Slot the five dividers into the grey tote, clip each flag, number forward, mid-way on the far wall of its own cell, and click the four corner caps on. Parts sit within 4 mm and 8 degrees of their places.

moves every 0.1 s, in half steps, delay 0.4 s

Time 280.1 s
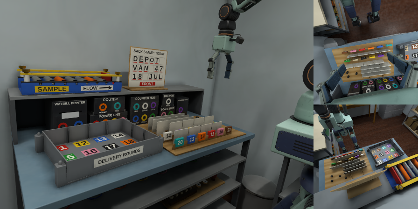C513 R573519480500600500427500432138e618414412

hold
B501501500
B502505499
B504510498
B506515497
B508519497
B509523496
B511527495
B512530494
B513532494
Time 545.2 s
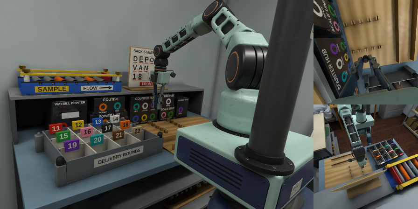C513 R503564512500600500567500426021e552459447

R417500432
R418498434
R416500435
R415502433498500501500
R415500433e455502486
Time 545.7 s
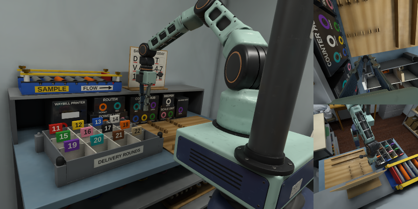C513 R483564496500600500568500426021e542454443

R415498433e453506485
R417500432e449506483
R417500432
R418500434
R415500433
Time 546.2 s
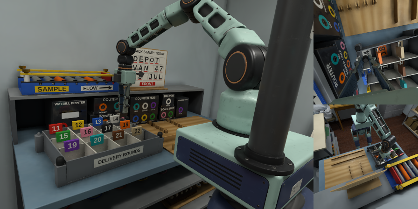C513 R460564478500600500567500426021e528454438

R415500433
R415500433
R416500435
R418500434
R418500434
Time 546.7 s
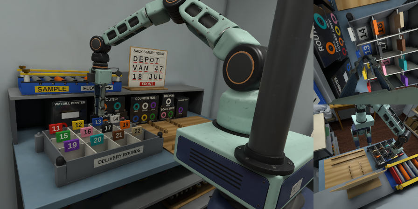C513 R436564459500600500567499426021e512457432

R415500433
R416500435
R419500436499500503500
R428500444
R442504454
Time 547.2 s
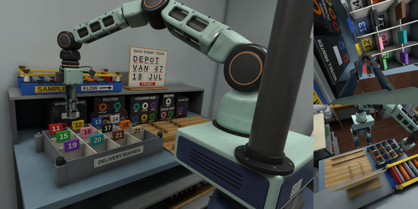C513 R413564441501600499567499426021e494466422

R459514469
R476522485
R488526493
R496524498
R500514500
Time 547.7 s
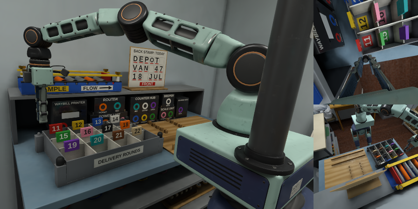C513 R396565427500600499567499426021e481479410

hold
hold
hold
hold
R501508502
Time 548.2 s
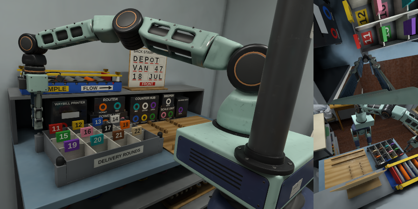C513 R394570426499600499567500426021e479482409

R502514503
R501514502
R500512500
R500510500502500499500
R498510501
R498510501
R500512500
